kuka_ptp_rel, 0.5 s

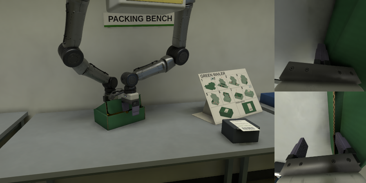R joints 16 11 -97 88 16 -76 -9, 131 33 895, -1 0 -100, 98 20 -1, 83. L joints 26 15 -81 66 34 -60 -17, 344 73 847, -2 0 -100, -98 -20 2, 0. Torso joints 679. Base. Camera -803 417 1245, 88 -40 -24, -42 -91 -3

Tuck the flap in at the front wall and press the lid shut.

R: PTP_REL {A1 -0.55, A2 0.25, A3 -0.27, A4 0.43, A5 -0.68, A6 -0.14, A7 0.46}
R: GRIP(83.9)
L: PTP_REL {A1 -0.08, A2 -0.66, A3 0.05, A4 -1.75, A5 0.15, A6 0.97, A7 -0.64}
L: GRIP(0.2)
